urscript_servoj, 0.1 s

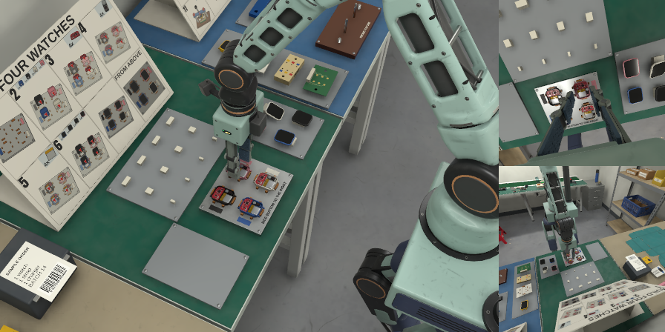R joints 14 35 11 115 -13 30 7, 468 -32 52, 0 0 -100, 0 -100 0, 37. Torso joints 367. Base. Camera 114 636 1114, 26 -51 -82, -90 -44 0
servoj([0.2366, 0.6164, 0.1961, 2.0096, -0.2251, 0.5319, 0.1233])
rq_move(186)
set_torso([0.367])
set_base([0.000, 0.000, 0.0000])

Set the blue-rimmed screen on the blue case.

servoj([0.3063, 0.5879, 0.2043, 2.0320, -0.2204, 0.5397, 0.0597])
rq_move(174)
set_base([0.000, 0.000, -0.0001])
